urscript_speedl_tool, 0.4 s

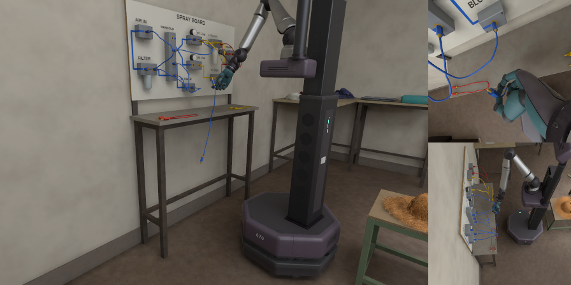R 4 65 1444, -42 54 -73, -37 63 68, 0, tips 17 36 106, 21 51 108, 7 45 63, -10 43 56, -22 41 51. Base. Camera 996, 0 25 97, 100 -2 0

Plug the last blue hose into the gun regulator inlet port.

speedl(in_tool([0.053, -0.138, -0.096, 0.44, 0.41, 0.46]), a=5)
rq_move(255)
set_thumb([0.001, 0.003, -0.001])
set_index([0.000, -0.007, -0.004])
set_middle([0.000, 0.000, 0.000])
set_ring([0.000, 0.000, 0.000])
set_little([-0.002, 0.003, 0.000])
set_base([0.000, 0.000, 0.000])
